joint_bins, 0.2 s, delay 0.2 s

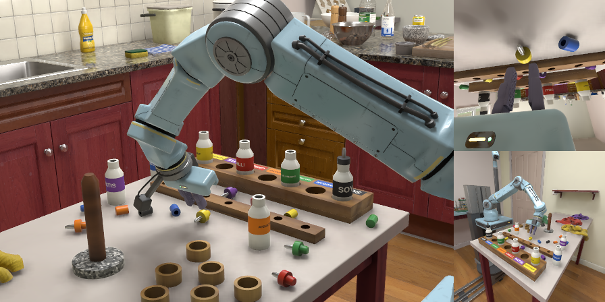R joints -23 55 -29 83 -21 53 80, 665 -28 54, 5 -47 -88, 100 10 0, 19. Torso joints 528. Camera -103 737 506, 63 -71 -31, -76 -65 -3

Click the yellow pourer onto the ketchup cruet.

128 133 128 128 130 125 132 68 128
